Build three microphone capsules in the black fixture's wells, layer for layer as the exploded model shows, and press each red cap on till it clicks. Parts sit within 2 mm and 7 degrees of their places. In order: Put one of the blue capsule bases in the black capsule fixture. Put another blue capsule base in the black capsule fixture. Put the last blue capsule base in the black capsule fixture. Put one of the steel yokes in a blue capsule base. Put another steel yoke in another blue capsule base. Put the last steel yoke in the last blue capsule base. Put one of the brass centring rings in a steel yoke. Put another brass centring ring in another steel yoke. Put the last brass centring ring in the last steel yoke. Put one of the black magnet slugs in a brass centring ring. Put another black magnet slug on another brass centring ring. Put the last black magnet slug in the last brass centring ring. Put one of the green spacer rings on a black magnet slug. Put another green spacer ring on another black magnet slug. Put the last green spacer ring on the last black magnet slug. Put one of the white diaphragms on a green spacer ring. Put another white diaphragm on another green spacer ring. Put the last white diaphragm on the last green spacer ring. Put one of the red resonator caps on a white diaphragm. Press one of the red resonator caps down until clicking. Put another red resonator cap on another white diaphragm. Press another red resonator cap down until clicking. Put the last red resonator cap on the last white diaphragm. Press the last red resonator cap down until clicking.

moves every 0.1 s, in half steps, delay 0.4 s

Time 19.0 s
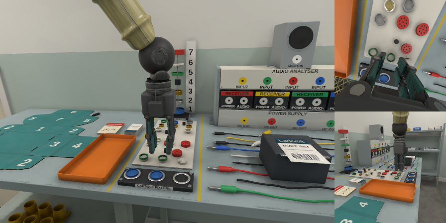C518 R496561373500600499599500484033e426408349

R516500607503498500500e510546530
R516500607e513550529
R516502607501498499500e516554529
R515504606501496499500e520556531
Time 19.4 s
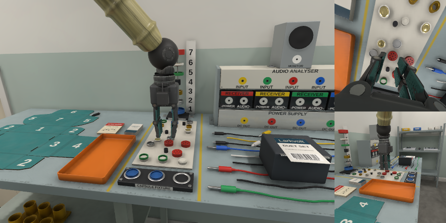C518 R499561396500600499599500486033e422419356

R515508600e526556531
R514514592503498500500
R511516575
R508516558503498500500
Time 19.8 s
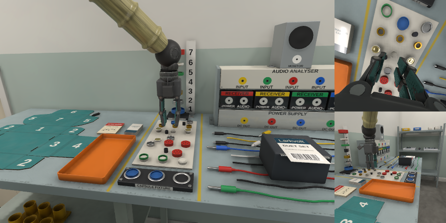C518 R503561420501600499599499488033e424430362

R506510537
R505506521
R502502510
R499500501501500501500
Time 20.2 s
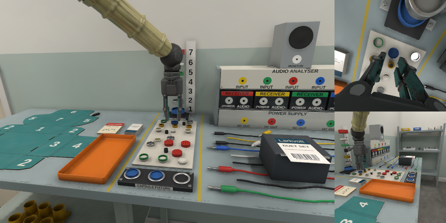C518 R506564438501600499599499489033e429443369

hold
hold
hold
hold
